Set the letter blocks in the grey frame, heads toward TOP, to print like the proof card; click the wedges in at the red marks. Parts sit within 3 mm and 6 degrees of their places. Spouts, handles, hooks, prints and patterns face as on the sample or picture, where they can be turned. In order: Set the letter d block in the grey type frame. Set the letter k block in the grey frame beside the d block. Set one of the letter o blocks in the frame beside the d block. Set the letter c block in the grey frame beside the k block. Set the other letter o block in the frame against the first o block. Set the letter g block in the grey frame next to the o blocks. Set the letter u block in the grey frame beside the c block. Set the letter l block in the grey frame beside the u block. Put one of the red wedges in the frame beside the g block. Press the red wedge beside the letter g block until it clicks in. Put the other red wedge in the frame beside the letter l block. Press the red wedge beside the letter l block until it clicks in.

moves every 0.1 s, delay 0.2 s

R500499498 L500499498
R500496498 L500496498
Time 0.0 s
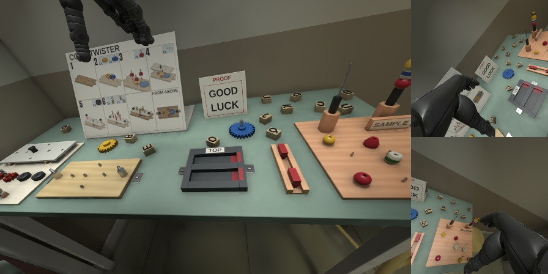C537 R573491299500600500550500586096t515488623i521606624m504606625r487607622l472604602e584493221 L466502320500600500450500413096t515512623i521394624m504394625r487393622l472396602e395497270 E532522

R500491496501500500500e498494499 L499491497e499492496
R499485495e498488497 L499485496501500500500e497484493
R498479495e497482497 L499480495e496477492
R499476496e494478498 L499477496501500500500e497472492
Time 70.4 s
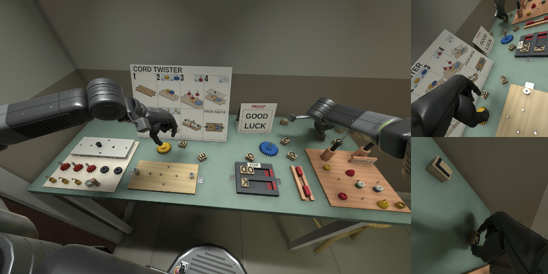C547 R634621369546585476547500588014t515527624i516567625m506543571r490540563l479539557e605551283 L467595338500600500432500427023t516480624i516427625m506457574r490460566l479461559e379551288 E514545

R463470475499496501500m500500497r500500497l501501498
R457479471498495501500
R454486469497495501500m500500497r500501497l500501498
R452489468497495501500
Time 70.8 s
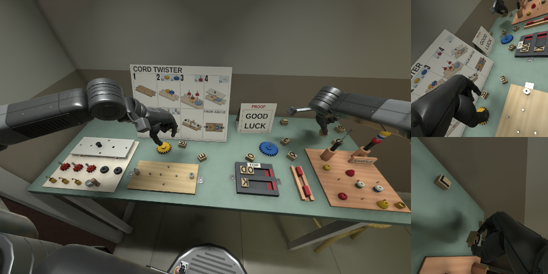C547 R621608361547585478542501591014t515526624i515567625m506544567r490540560l479540554e612539277 L467595338500600500432500427023t516480624i516427625m506457574r490460566l479461559e379551289 E514545

R451493468497495501500m500500497r500501498l500500498
R450494468497495501500
R451496468497495501500
R450497467497495501500m500502499r499501499l500501499
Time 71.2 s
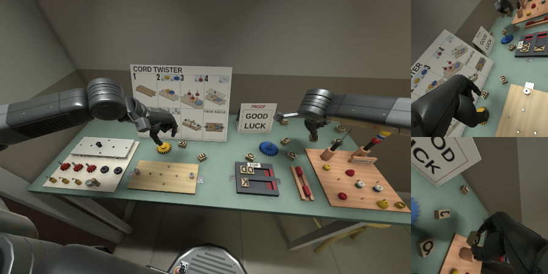C547 R601604348548585478534504594014t515526624i515567625m506544564r490541557l479541552e613533274 L467595338500600500432500427023t516480624i516427625m506457574r490460566l479461559e379551289 E514545

R451499468497495501500
R450500468497495501500
R451501468498495501500
R451502467498494501500e478494515
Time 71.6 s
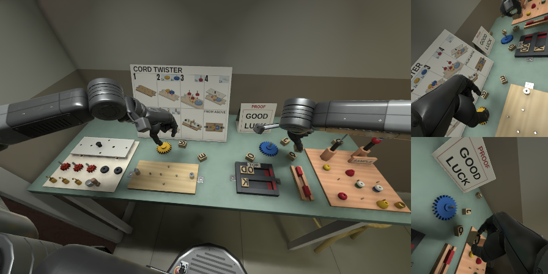C547 R580604335549585479527508596015t515526624i515567625m506545562r490542556l478542551e608530278 L467595338500600500432500427023t516480624i516427625m506457574r490460566l479461559e379551289 E514545

R452503468497494501500
R452505468497495501500
R455511470497495501500
R459517473498496500500
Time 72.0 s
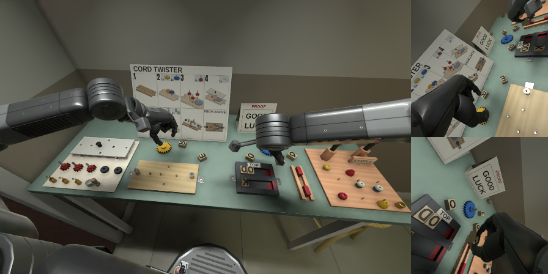C547 R559605321550585481518511598015t515526624i515567625m506545562r490542556l478542551e598529285 L467595338500600500432500427023t516480624i516427625m506457574r490460566l479461559e379551289 E514545

R471522481498497500500
R485522489
R495514495
hold
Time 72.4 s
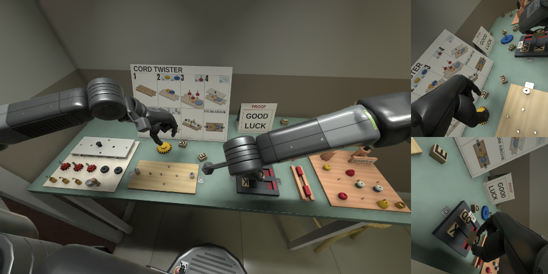C547 R544613312551584482513514598015t515526624i515567625m506545562r490542556l478542551e587534292 L467595338500600500432500427023t516480624i516427625m506457574r490460566l479461559e379551289 E514545

hold
R501499499t501521494r500501499
R501500500500499501500
R501505501499496502500
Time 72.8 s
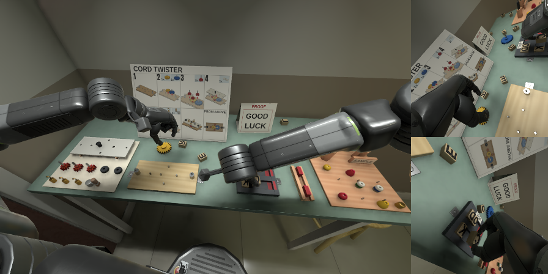C547 R543615311551584481513514598015t515526624i515567625m506545562r490542556l478542551e586535292 L467595338500600500432500427023t516480624i516427625m506457574r490460566l479461559e379551289 E514545

R502509501497493503500
R502510500497495503500
R502509500
R501505501501500500500
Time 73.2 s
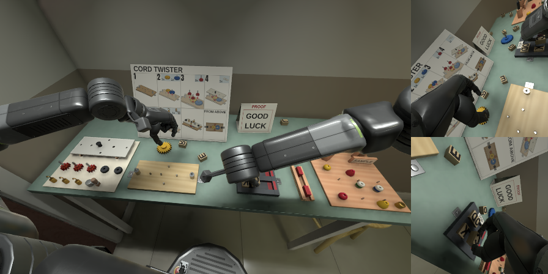C547 R543618312549585482506517598015t515527624i515567625m506545562r490543556l478542551e589537292 L467595338500600500432500427023t516480624i516427625m506457574r490460566l479461559e379551289 E514545

R500502502503500500500
R500501499508500500500
R500502496512500499500
R500504496510500499500
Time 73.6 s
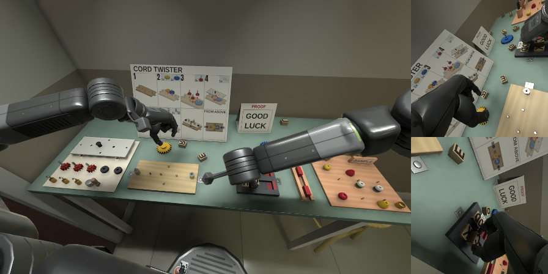C547 R543620312549586484506515599015t515526624i515567625m506545562r490543556l478542551e588538292 L467595338500600500432500427023t516480624i516427625m506457574r490460566l479461559e379551289 E514545

R498505497506500500500
R497504499
R496503499
hold
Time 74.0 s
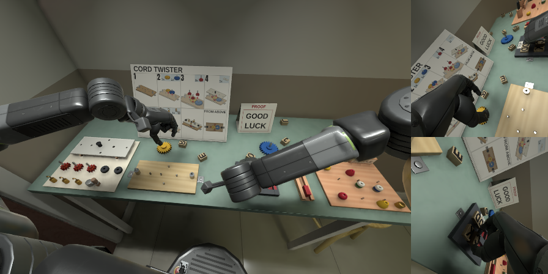C547 R542622311550587495506502600015t515526624i515567625m506545562r490543556l478542551e585540294 L467595338500600500432500427023t516480624i516427625m506457574r490460566l479461559e379551289 E514545

hold
R500499499
hold
Rt501516496i503485496
R502499499t500506499i501495499
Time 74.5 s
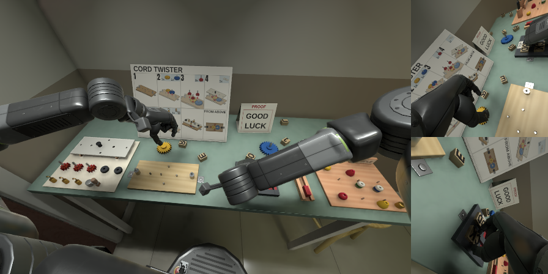C547 R541623311550587495506502600015t515526624i515567625m506545562r490543556l478542551e585541294 L467595338500600500432500427023t516480624i516427625m506457574r490460566l479461559e379551289 E514545

Rt500499500i500501500
Rt500499500
Rt500498500i500501500
R501498500t500498500i500502500
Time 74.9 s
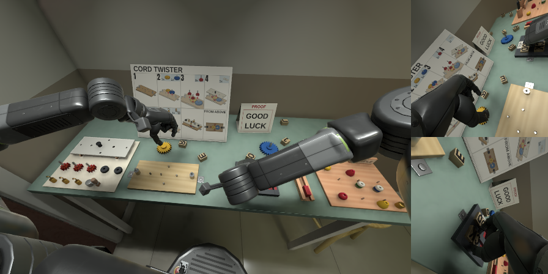C547 R541623311550587495506502600018t515525624i515569625m506545562r490543556l478542551e585541294 L467595338500600500432500427023t516480624i516427625m506457574r490460566l479461559e379551289 E514545

R501496500t500495500i500504500m500499502r500499501l500499501
R501492499i500504500m500499505r500499502
R501489499t500497500m500500506r500499505l501498505
R501481499m500500506r500499504l501499504
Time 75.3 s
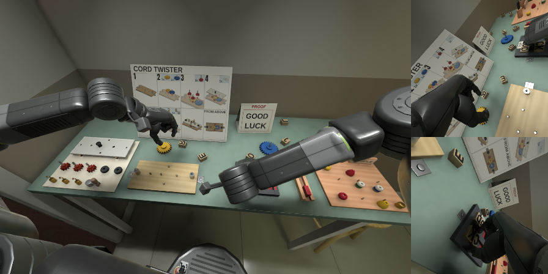C547 R541621312550587495506502600023t515521624i515573625m506545565r490542557l478541552e585540294 L467595338500600500432500427023t516480624i516427625m506457574r490460566l479461559e379551289 E514545

R500473499m500500506r500499507
R500469499m500500502l501499503
R500473499m500500502r500499505
R500484499m500500502r500500502l500499503
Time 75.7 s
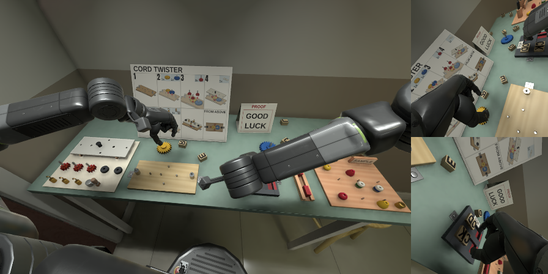C547 R541611312550587495506502600025t515520624i515574625m506544572r490541564l479539556e587533292 L467595338500600500432500427023t516480624i516427625m506457574r490460566l479461559e379551289 E514545

R501494499m500500502r500500501
hold
Rm500499501
hold
hold
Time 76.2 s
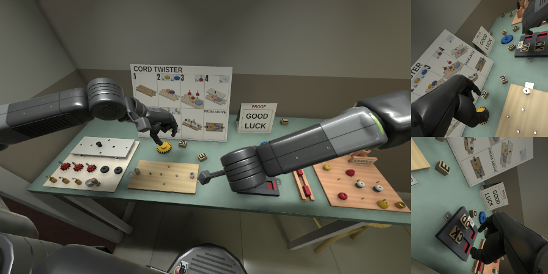C547 R541607312550587495506502600024t515520624i515574625m506543574r490540566l478538559e588530291 L467595338500600500432500427023t516480624i516427625m506457574r490460566l479461559e379551289 E514545

hold
R501499500
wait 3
B499498503
B497491510
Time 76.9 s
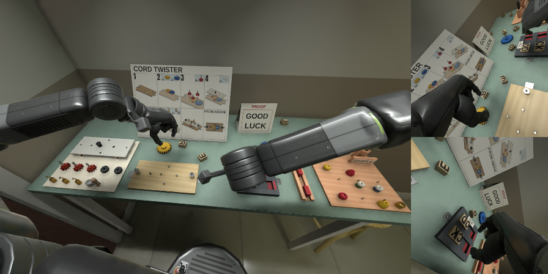C547 R541607312550587495506502600024t515520624i515574625m506543574r490540566l478538559e588530291 L467595338500600500432500427023t516480624i516427625m506457574r490460566l479461559e379551289 E514545

B493480522
B490469533
B487460543
B485452551
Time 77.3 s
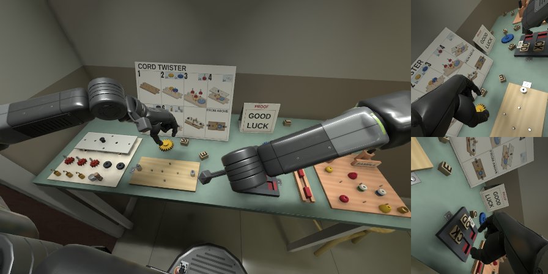C547 R542607311550587495506503600024t515520624i515574625m506543574r490540566l478538559e590530289 L468595338500600500432500427023t516480624i516427625m506457574r490460566l479461559e381551288 E514545

B484446558
B483440564
B482438567
B482437567
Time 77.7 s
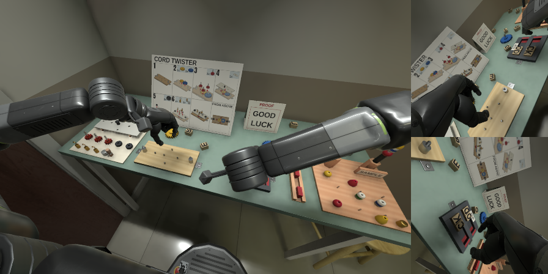C547 R542607312550587495506502600024t515520624i515574625m506543574r490540566l478538559e589530290 L468595338500600500432500427023t516480624i516427625m506457574r490460566l479461559e380551289 E514545

B483438567
B483441564
B484445560
B485451553
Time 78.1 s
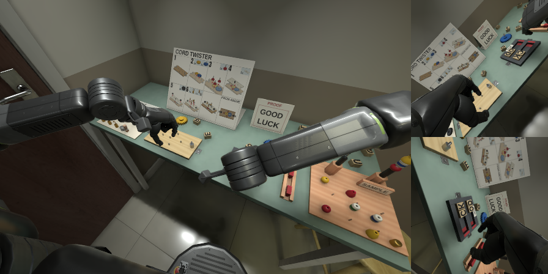C546 R541607312550587495506502600024t515520624i515574625m506543574r490540566l478538559e587530291 L467594338500600500432500427023t516480624i516427625m506457574r490460566l479461559e379551289 E514545

B487459545
B490467536
B493477525
B496488514
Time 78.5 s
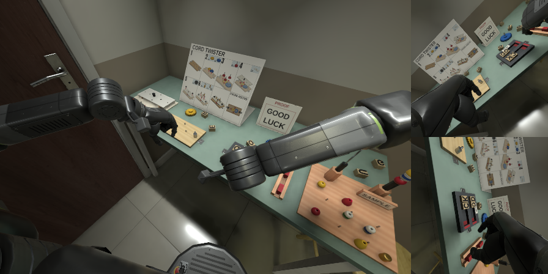C546 R541607312550587495506502600024t515520624i515574625m506543574r490540566l478538559e587530292 L467594339500600500432500427023t516480624i516427625m506457574r490460566l479461559e378551290 E514545

hold
hold
hold
hold
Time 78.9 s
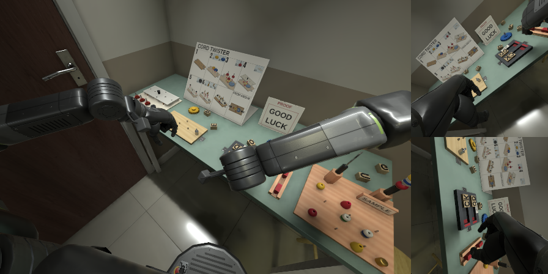C547 R541607312550587495506502600024t515520624i515574625m506543574r490540566l478538559e587530291 L467595338500600500432500427023t516480624i516427625m506457574r490460566l479461559e379551289 E514545

hold
hold
hold
hold
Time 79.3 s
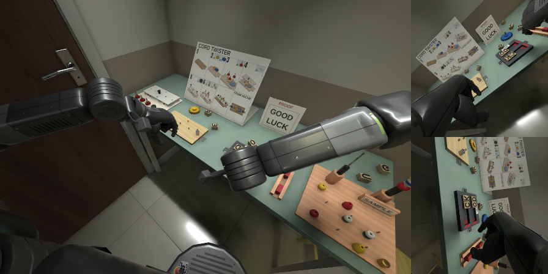C547 R541607312550587495506502600024t515520624i515574625m506543574r490540566l478538559e588530291 L468595338500600500432500427023t516480624i516427625m506457574r490460566l479461559e379551289 E514545

hold
R504496511500497504500
R509493524501495508500
R513492536501492512500
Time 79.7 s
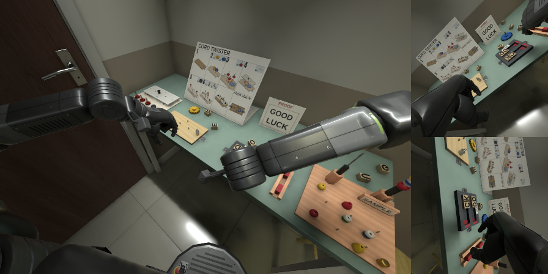C547 R542607314548588496504503600024t515520624i515574625m506543574r490540566l478538559e590530290 L467595338500600500432500427023t516480624i516427625m506457574r490460566l479461559e380551289 E514545

R513493544500490515500
R514494549500490517500
R514497550499489517500
R514502550499489516500
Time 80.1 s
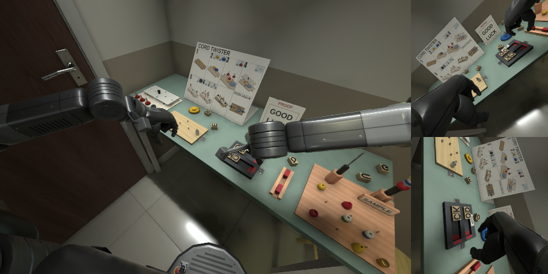C547 R546604332529596501491502600024t515520624i515574625m506543574r490540566l478538559e605532281 L467595338500600500432500427023t516480624i516427625m506457574r490460566l479461559e379551289 E514545

R514507550499489516500
R513517544499491515500 L501499499
R511525537499492513500
R507527522499495508500
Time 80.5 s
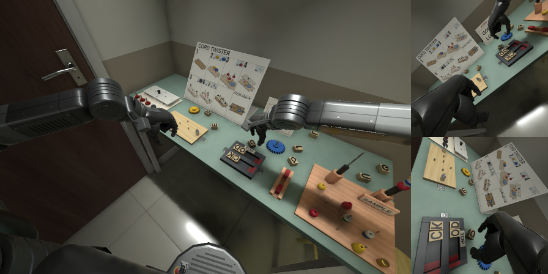C547 R551608353507600501475501597024t515520624i515574625m506543574r490540566l478538559e611541278 L467595338500600500432500427023t516480624i515427625m506457574r490460566l479461559e379551289 E514545

R503522509
R500514501
R499506499
hold
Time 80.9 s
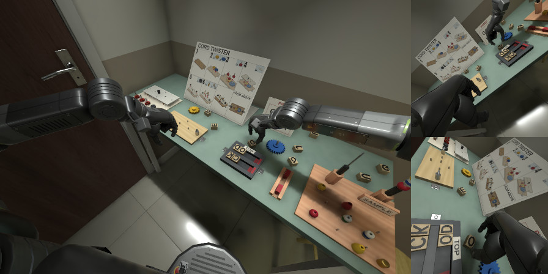C547 R552617359500600500471500596024t515520624i515574625m506543574r490540566l478538559e610548279 L467595338500600500432500427023t516480624i516427625m506457574r490460566l479461559e379551289 E514545

R501500499
hold
hold
hold
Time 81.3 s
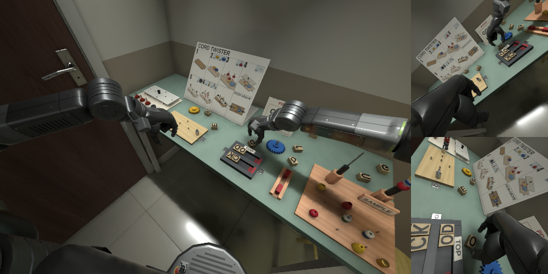C547 R552618359500600500471500596024t515520624i515574625m506543574r490540566l478538559e610548280 L467595338500600500432500427023t516480624i516427625m506457574r490460566l479461559e379551289 E514545

hold
R500498498
hold
hold
R501499498
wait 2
R500503499500500501500t500498500i500502500
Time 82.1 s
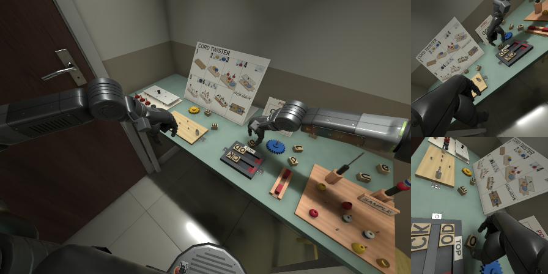C547 R552618359500600500471500596024t515520624i515574625m506543574r490540566l478538559e611548279 L467595338500600500432500427023t516480624i516427625m506457574r490460566l479461559e379551289 E514545

R501507499
R501510499
R501509499
R500507499
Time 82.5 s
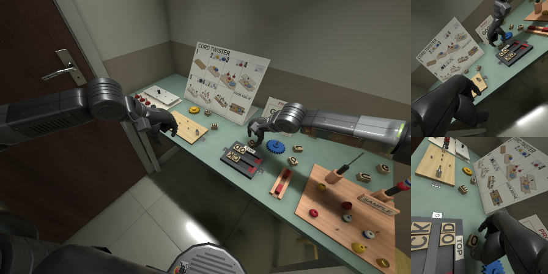C547 R552621359500600500471500596027t515518624i515576625m506543574r490540566l478538559e610550280 L467595338500600500432500427023t516480624i516427625m506457574r490460566l479461559e379551289 E514545

R500505499
hold
R501500498
hold
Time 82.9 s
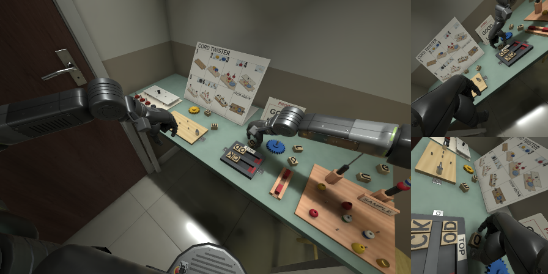C547 R552624359500600500471500596027t515518624i515576625m506543574r490540566l478538559e610551280 L467595338500600500432500427023t516480624i516427625m506457574r490460566l479461559e379551289 E514545

hold
R501499499t500503500i500497500
R501500499t500509500i500491500
Rt500512500i500488500
Rt500504499i500496499l501501500
Rt501510497i501490497m500500498r500500498l501501499
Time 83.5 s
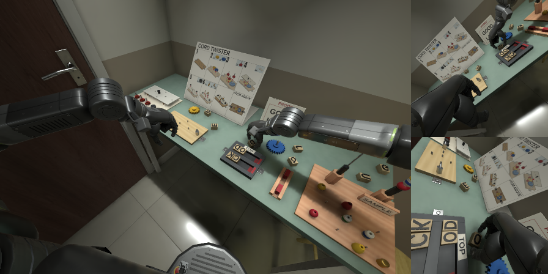C547 R552624359500600500471500596019t515523624i515571626m506543574r490540566l478538559e610552280 L467595338500600500432500427023t516480624i516427625m506457574r490460566l479461559e379551289 E514545

R500497499t502518495i503483495m500500497r500500497l501500497
R500488499t502521494i503480494m500500497l501500497
R500477498500501500500m500500497r500500497e501486499
R499467494499509500500t502520494m500500497r500500497l501500498e500479499
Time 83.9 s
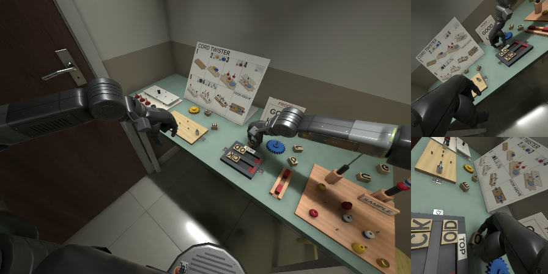C547 R552623359500600500471500596014t515526624i516568625m506543572r490540564l479539557e610551280 L467595338500600500432500427023t516480624i516427625m506457574r490460566l479461559e379551289 E514545

R496463489497517500500m500500497l500500498e497476500
R494471485496526499500m500500497r500500497l500500498e491477504
R492486481495531499500
R492496480495534500500i503480494m500500497r500501497l500501498
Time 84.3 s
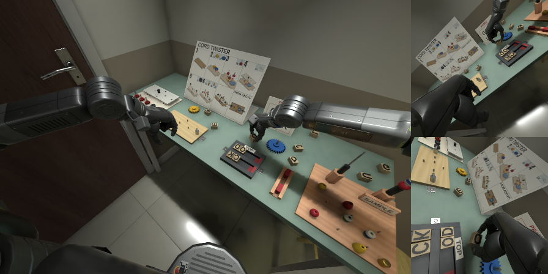C547 R551610356499600497488503599014t515527624i515568625m506543568r490540561l479539554e609541280 L467594338500600500432500427023t516480624i516427625m506457574r490460566l479461559e379551289 E514545

R493499481495534501500
R493503481495533502500
R493508481495531502500m500501498r500501498l500501499
R495514486496523502500
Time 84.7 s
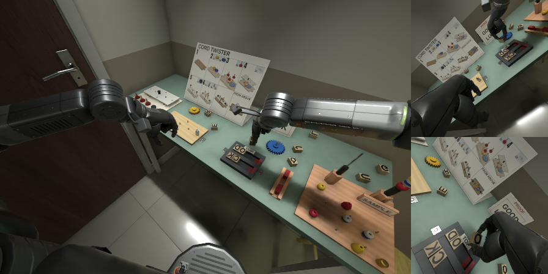C547 R547609348496600491537510592014t515527624i516568625m506543565r490541558l479540552e603539284 L467595338500600500432500427023t516480624i516427625m506457574r490460566l479461559e379551289 E514545

R498517492498514501500
R500513496499506501500m500501499r499501499l500501499
R501504498499502500500
hold
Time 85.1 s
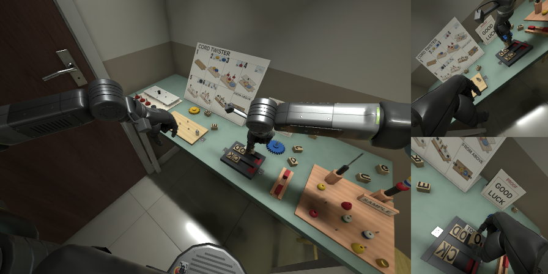C547 R545615343490599489562515577014t515527624i516568625m506544563r490542556l478541551e599543287 L467595338500600500432500427023t516480624i516427625m506457574r490460566l479461559e379551289 E514545

hold
R500505499501501500500
R501511499501503501500
R502512498
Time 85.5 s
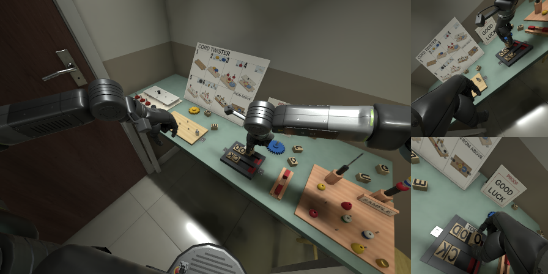C547 R545616343490599488563515576015t515527624i516568625m506545563r490542556l478542551e599543288 L467595338500600500432500427023t516480624i516427625m506457574r490460566l479461559e379551289 E514545

R502508499
R502504500
R502502501502500498500
R500501499506500495500
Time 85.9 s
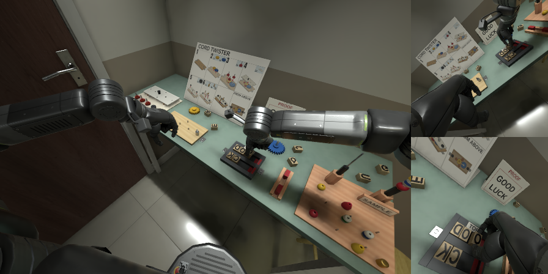C547 R546621343489599489565515574015t515527624i516568625m506545563r490542556l478542551e598546288 L467595338500600500432500427023t516480624i516427625m506457574r490460566l479461559e379551289 E514545

R498502496509500493500
R497502497508500494500
R497503499504500497500
R497503500
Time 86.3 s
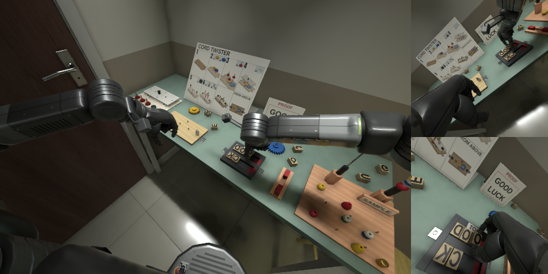C547 R545622343497600498566504575015t515527624i516567625m506545563r490542556l478542551e596546290 L467595338500600500432500427023t516480624i516427625m506457574r490460566l479461559e379551289 E514545

R497502501501500499500
R497501501
R499500500500500500500
Rt503520494r500501500
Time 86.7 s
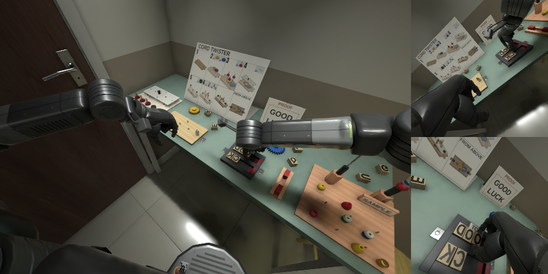C547 R544623344499600501566500576015t515527624i516567625m506545563r490542556l478542551e594547291 L467595338500600500432500427023t516480624i516427625m506457574r490460566l479461559e379551289 E514545

hold
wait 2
E492500
E468500
E435500
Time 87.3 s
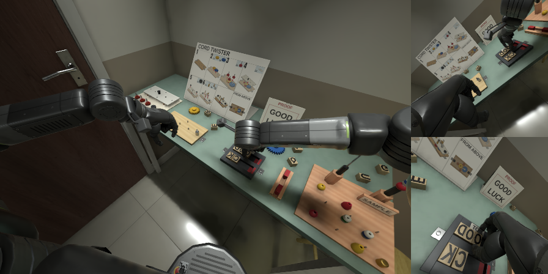C547 R544623344499600500566500576015t515527624i516567625m506545563r490543556l478542551e594547291 L467595338500600500432500427023t516480624i516427625m506457574r490460566l479461559e379551289 E514545

E407500
E393500
E400500
E426500
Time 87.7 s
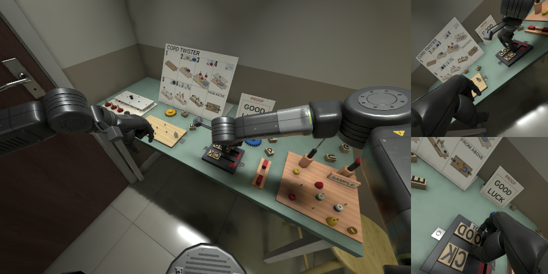C547 R510623351499600500542500591015t515527624i516567625m506545563r490543556l478542551e573547314 L438595325500600500455500411023t516480624i516427625m506457574r490460566l479461559e367551253 E498545

hold
hold
Rt504520494i502481494
hold
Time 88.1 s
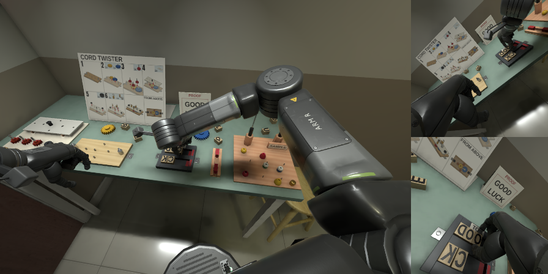C546 R472623348499600500513500599015t515527624i516567625m506545563r490543556l478542551e543547332 L412595301500600500484500401023t516480624i516427625m506457574r490460566l479461559e366551211 E480545

hold
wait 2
Rt502510498i501490498
R502498499t500499500i500499500
Ri500501500
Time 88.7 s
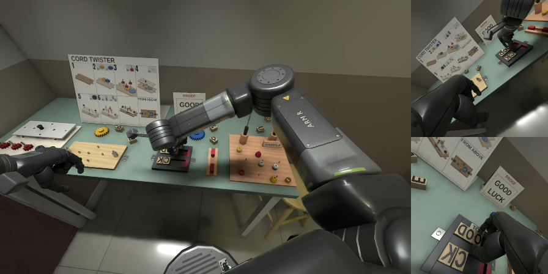C546 R471623348499600500511500599015t515527624i515568625m506545563r490543556l478542551e542547332 L411595300500600500485500401023t516480624i516427625m506457574r490460566l479461559e366551209 E480545

Rt500498500i500501500
R502498500t500498500i500502500
R502496500t500498500i500502500
R502493499t500497500i500503500
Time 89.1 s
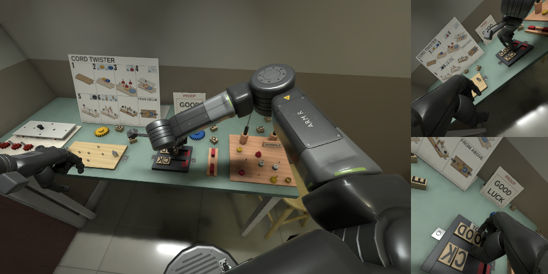C546 R471623348499600500511500599019t514524624i515570625m506545563r490543556l478542551e543546332 L411595300500600500485500401023t516480624i516427625m506457574r490460566l479461559e367551209 E480545

R502489499m500499504r500499504l500499503
R506482502500499501500t500497500m500498507
R512477506501498501500t501498500m500499508r500498507l501498506
R527477516501498499500m500500506r500500504l500499503
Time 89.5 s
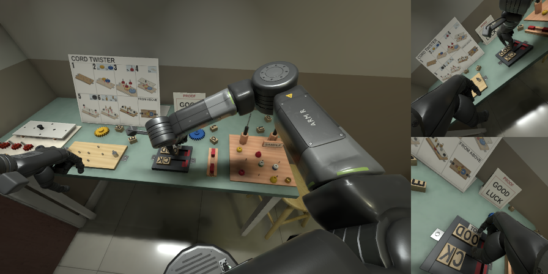C546 R472618348499600500511500599022t514521624i515573625m506544566r490542559l478541553e545544332 L411595300500600500485500401023t516480624i516427625m506457574r490460566l479461559e367551209 E480545

R540482525501497497500m500500505r500501503l500500503
R548487531500497495500m500500502r500500502l500500502
R549491532500497495500m500500502
R548493532500497495500e536492493
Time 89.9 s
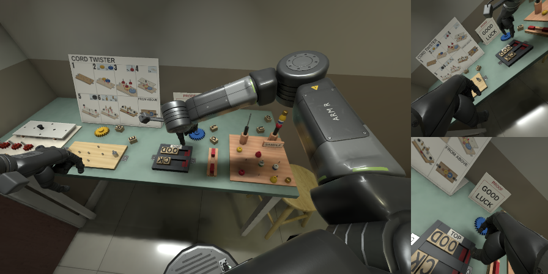C546 R487611358502600501507499600023t515520624i515573625m506543573r490542563l478540557e560538332 L411595300500600500485500401023t516480624i516427625m506457574r490460566l479461559e366551209 E480545

R547494532500497494500r500499501l501500501
R547494532500497495500
R548495533500497495500r500499501
R549496533500496496500r500500501l500499501
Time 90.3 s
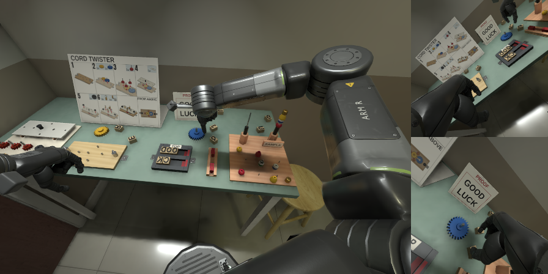C546 R507608372510599501502499600023t515520624i515573625m506543574r490541565l479540559e576536328 L411595300500600500485500401023t516480624i516427625m506457574r490460566l479461559e366551209 E480545

R549497533499495497500r500500501
R549497533499495497500
R548497532500494498500
R549498530500494499500
